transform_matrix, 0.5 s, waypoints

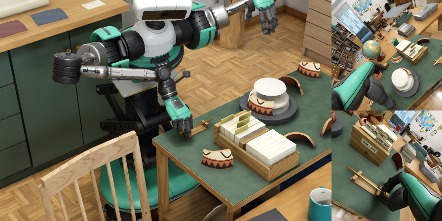R 488 -118 28, -1 -1 -100, 100 8 -1, 11, tips 15 34 123, 23 59 125, 6 62 125, -10 41 59, -21 40 53. L 427 252 323, 0 0 -100, -100 8 0, 96, tips 15 12 123, 21 -106 124, 4 -106 125, -13 -107 122, -28 -104 102. Base. Camera 1819 -1005 1235, -70 43 -57, 53 85 -2
right matrix: -0.084 0.996 -0.005 0.488 0.996 0.084 -0.006 -0.118 -0.005 -0.006 -1.000 0.028; gripper: 0.011; thumb: 0.015 0.034 0.123; index: 0.023 0.059 0.125; middle: 0.006 0.062 0.125; ring: -0.010 0.041 0.059; little: -0.021 0.040 0.053
left matrix: -0.083 -0.997 -0.004 0.427 -0.997 0.083 -0.002 0.252 0.002 0.004 -1.000 0.323; gripper: 0.096; thumb: 0.015 0.012 0.123; index: 0.021 -0.106 0.124; middle: 0.004 -0.106 0.125; ring: -0.013 -0.107 0.122; little: -0.028 -0.104 0.102
base: 0.000 0.000 0.000

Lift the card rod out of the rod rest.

right matrix: -0.084 0.996 -0.005 0.488 0.996 0.084 -0.006 -0.119 -0.006 -0.006 -1.000 0.060; gripper: 0.000; thumb: 0.017 0.051 0.117; index: 0.022 0.050 0.122; middle: 0.006 0.053 0.121; ring: -0.010 0.042 0.057; little: -0.021 0.042 0.051
left matrix: -0.083 -0.997 -0.004 0.427 -0.997 0.083 -0.002 0.251 0.002 0.004 -1.000 0.323
